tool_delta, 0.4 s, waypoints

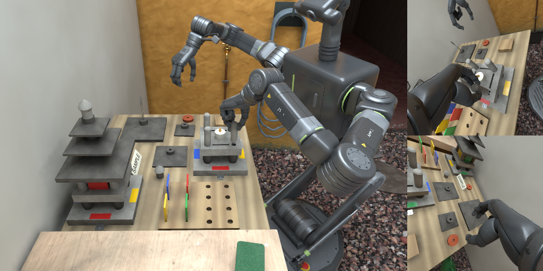R -74 504 1132, 1 100 0, -76 0 -65, 51, tips 15 13 124, 24 79 125, 6 80 125, -10 40 66, -22 39 59. L 105 532 840, 0 100 0, 72 0 -70, 15, tips 16 -32 124, 24 -62 125, 6 -63 125, -10 -43 56, -22 -42 51. Base. Camera 700, 0 56 83, 100 0 0

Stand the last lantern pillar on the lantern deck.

R500500500t500500500i500500500m500500500r500500500l500500500 L501501503501500500486t502487496i499507498m501506498r500500500l500500500 B500500500
